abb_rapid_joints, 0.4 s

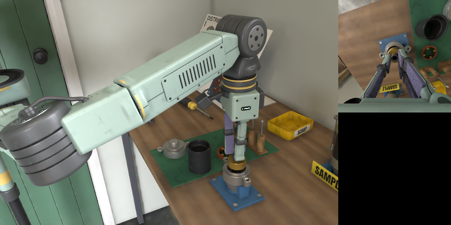R joints 71 105 -78 89 -75 101 -150, 709 -225 118, 0 0 -100, 15 99 0, 17. Torso joints 588. Base. Camera 457 -702 497, 20 86 -47, 96 -27 -9
MoveAbsJ [71.4,104.6,-78.5,89.4,-75.3,101.5,-150.3], vmax, fine, tool0;
g_MoveTo 16.7;
Set_torso [588.3];
Set_base [0.0,0.0,0.0];

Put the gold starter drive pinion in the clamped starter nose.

MoveAbsJ [71.6,103.9,-79.0,89.9,-75.8,100.8,-150.1], vmax, fine, tool0;
g_MoveTo 0.3;
